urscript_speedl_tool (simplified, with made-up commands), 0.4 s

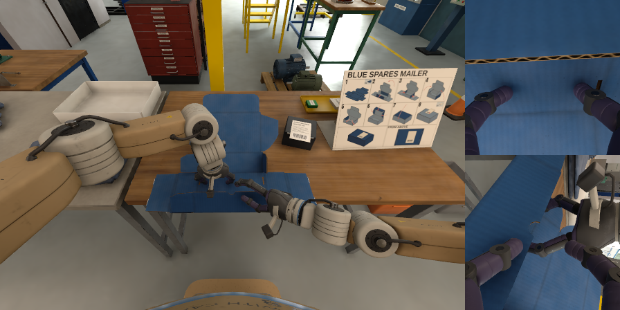R 28 477 275, -76 38 53, -31 -93 22, 43, tips 0 -28 146, 0 31 147. L -56 547 356, 1 97 25, -100 1 0, 62, tips 0 40 146, 0 -39 146. Base. Head 0 49. Camera 566, 0 75 66, 100 0 0

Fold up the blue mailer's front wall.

right: speedl(in_tool([0.040, -0.067, -0.127, 0.24, 0.19, 0.13]), a=5)
right: rq_move(129)
right: set_thumb([0.000, -0.027, 0.000])
right: set_index([0.000, 0.016, 0.000])
left: speedl(in_tool([0.001, -0.001, -0.001, 0.00, 0.00, 0.00]), a=5)
left: rq_move(111)
left: set_thumb([0.000, 0.004, -0.001])
left: set_index([0.000, 0.000, 0.000])
set_base([0.000, 0.000, 0.000])
set_head([0.00, 0.00])
